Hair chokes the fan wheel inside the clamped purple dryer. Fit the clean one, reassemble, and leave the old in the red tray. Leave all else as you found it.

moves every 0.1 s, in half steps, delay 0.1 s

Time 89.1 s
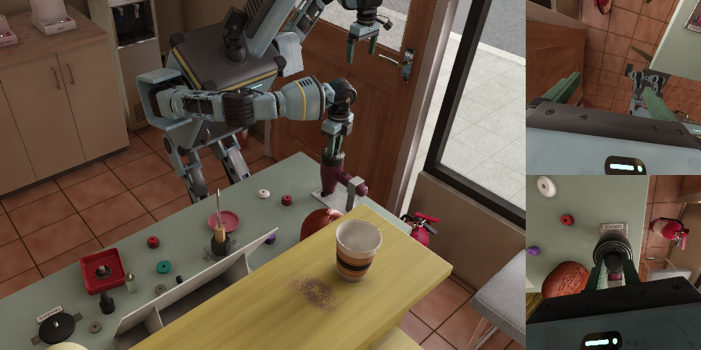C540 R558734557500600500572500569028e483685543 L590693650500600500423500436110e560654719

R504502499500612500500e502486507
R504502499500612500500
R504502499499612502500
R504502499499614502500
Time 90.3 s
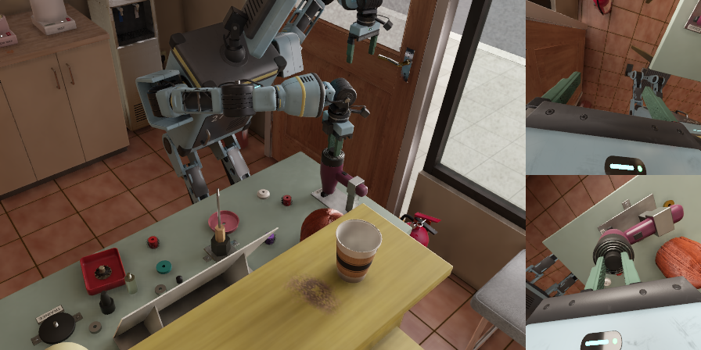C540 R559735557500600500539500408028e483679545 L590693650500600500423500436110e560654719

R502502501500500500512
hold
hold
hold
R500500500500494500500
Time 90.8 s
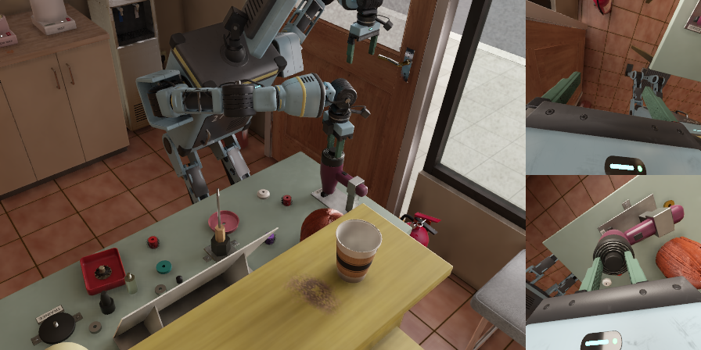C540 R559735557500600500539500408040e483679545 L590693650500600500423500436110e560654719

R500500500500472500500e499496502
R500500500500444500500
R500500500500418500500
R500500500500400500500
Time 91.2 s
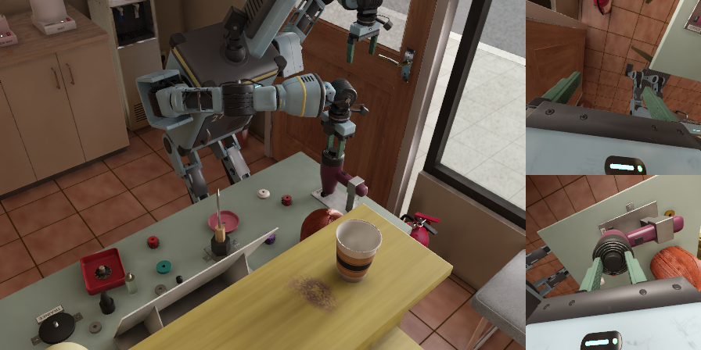C540 R559735557500600500558500418040e483679545 L590693650500600500423500436110e560654719

R500500500500392500500e501510496
R500500500500390500500
R500500500500390500500
R500500500502390501500e499508498
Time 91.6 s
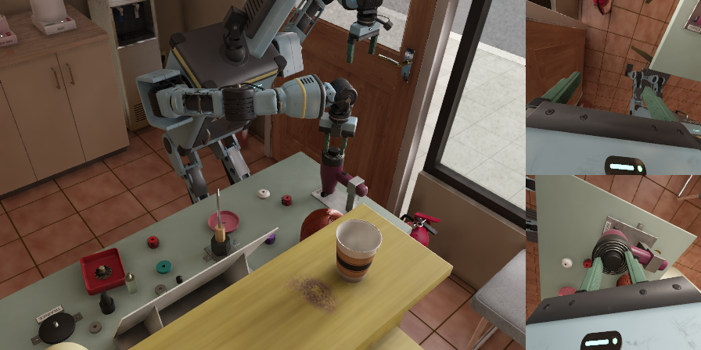C540 R559735557500600500598500482040e483682544 L590693650500600500423500436110e560654719

R499500498500390500500
R500500500501390498500
R500500500502388501500
R500500500500392500500e502504501
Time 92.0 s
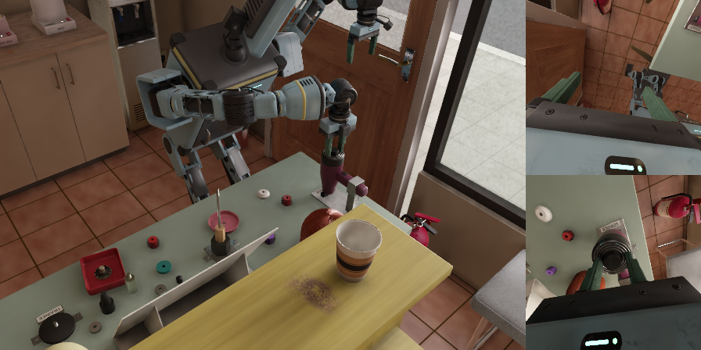C540 R559735557500600500580500560040e483684543 L590693650500600500423500436110e560654719

R500500500500408500500
R500500500500430500500
R500500500500460500500
hold
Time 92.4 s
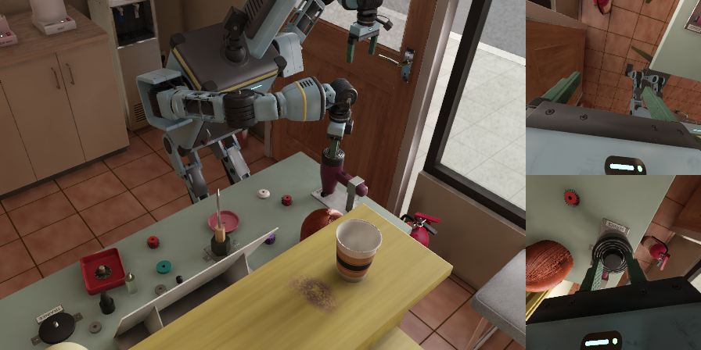C540 R559735557500600500525500597040e484686543 L590693650500600500423500436110e560654719

hold
R500500500500500500460
hold
hold
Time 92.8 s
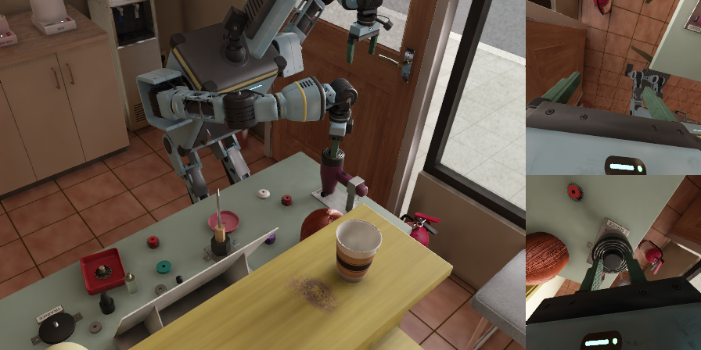C540 R559735557500600500518500598036e484686543 L590693650500600500423500436110e560654719

hold
hold
hold
R499500502500528500504
R499500502500556500500
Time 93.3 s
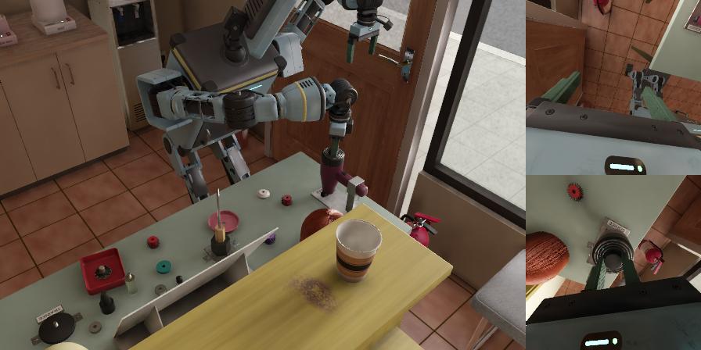C540 R559735557500600500521500598028e484686543 L590693650500600500423500436110e560654719

R499500502500582500500e498490501
R499500502500598500500
R501500502500606500500
R501500502500610500504e499488504
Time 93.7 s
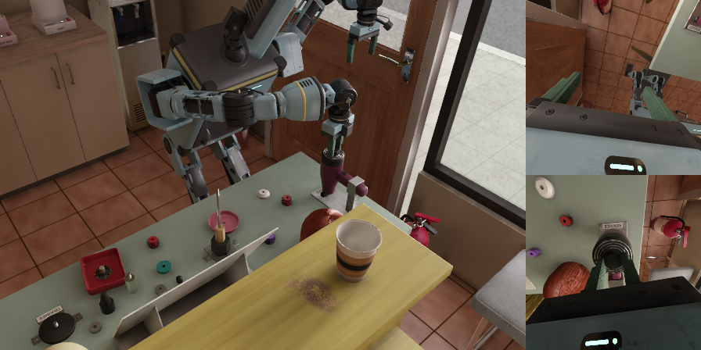C540 R559735557500600500573500568029e483685543 L590693650500600500423500436110e560654719

R501502502500612500500
R503502503500610500504
R504502499500596500500
R504502495500576500500e497490503
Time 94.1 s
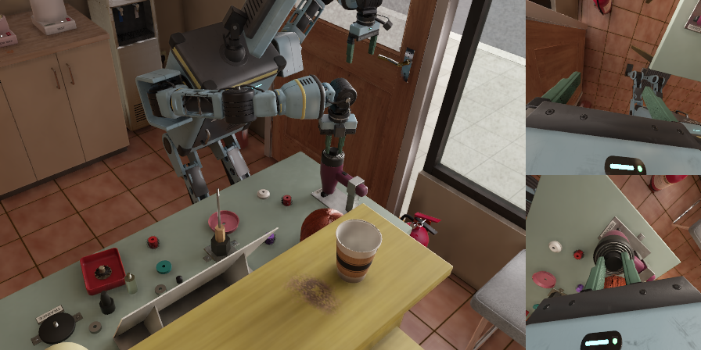C540 R559735558499600500600501498029e483683544 L590693650500600500423500436110e560654719

R502502494498544499500
hold
R501502496498506499500
hold
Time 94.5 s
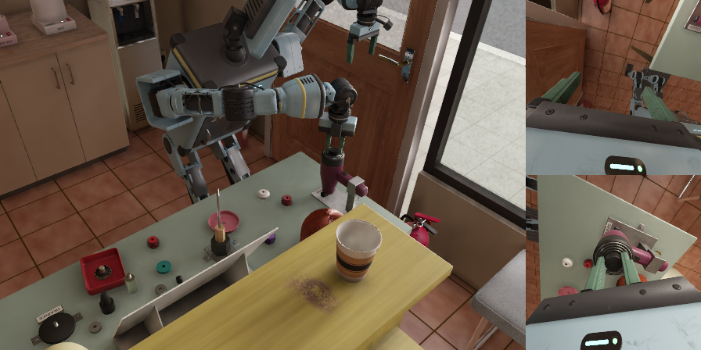C540 R559735558500600500596500473028e483682544 L590693650500600500423500436110e560654719

R501502496500504500512
hold
hold
hold
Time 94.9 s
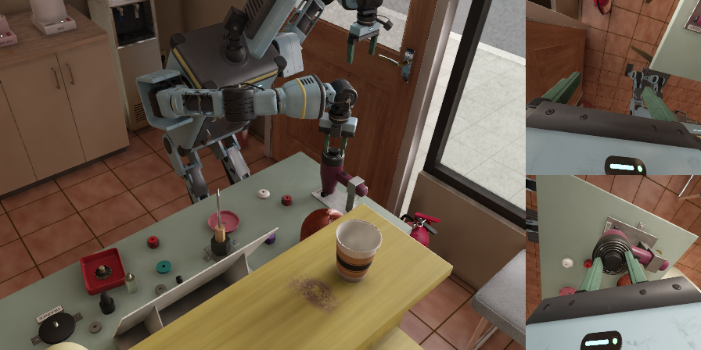C540 R559735557499600500596501471040e483682544 L590693650500600500423500436110e560654719

R500496500
R500480500
R500460500501500498540
R497438503500500500540
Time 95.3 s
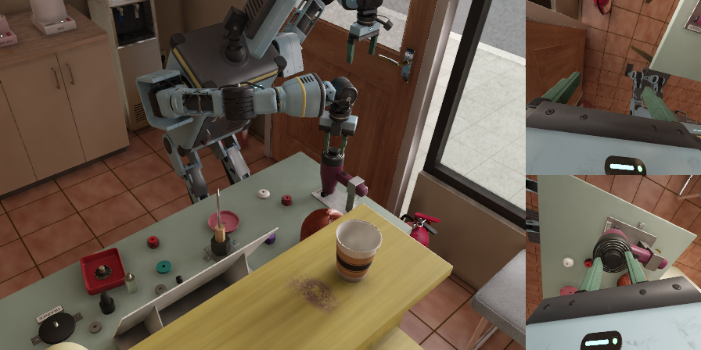C540 R559732557500600500596500471040e483681545 L590693650500600500423500436110e560654719

R488424505500500500540
R470434510500500500540
R451454510500500500535e460458475
R447478509e456468468
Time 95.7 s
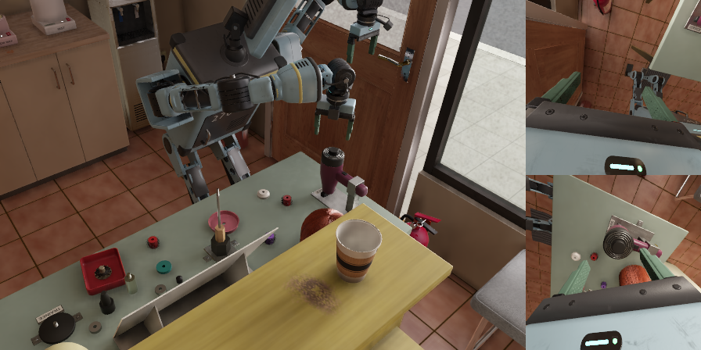C540 R554718559500600500596500471096e481675545 L590693650500600500423500436110e560654719

R453492509
R464500510
R477498508
R489500503
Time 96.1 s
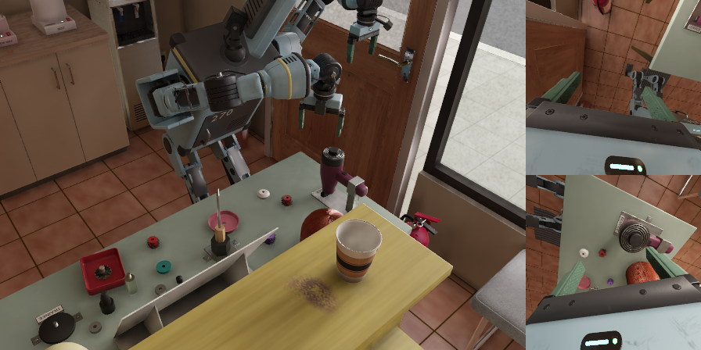C540 R545716561500600500596500471110e472670539 L590693650500600500423500436110e560654719

hold
hold
hold
hold
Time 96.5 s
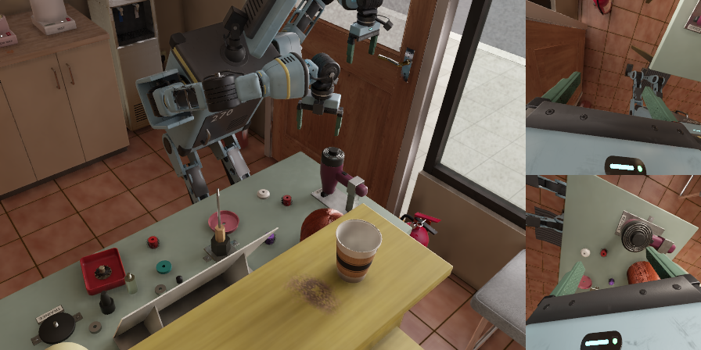C540 R544716561500600500596500471110e471669538 L590693650500600500423500436110e560654719

hold
hold
hold
hold
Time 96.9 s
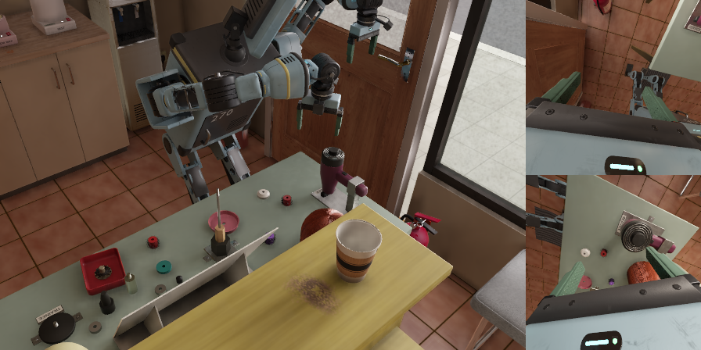C540 R544716561500600500596500471110e471669538 L590693650500600500423500436110e560654719

hold
hold
hold
hold
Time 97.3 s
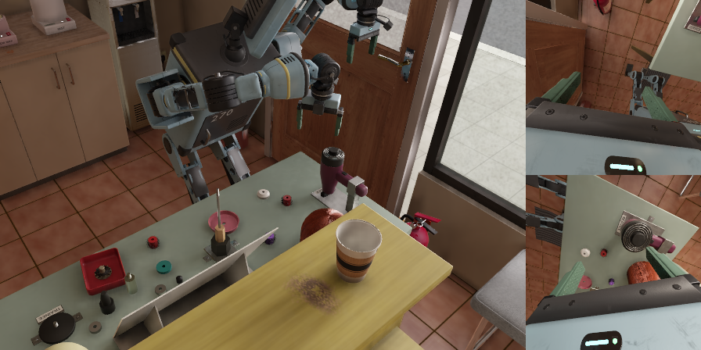C540 R544716561500600500596500471110e471669538 L590693650500600500423500436110e560654719

done
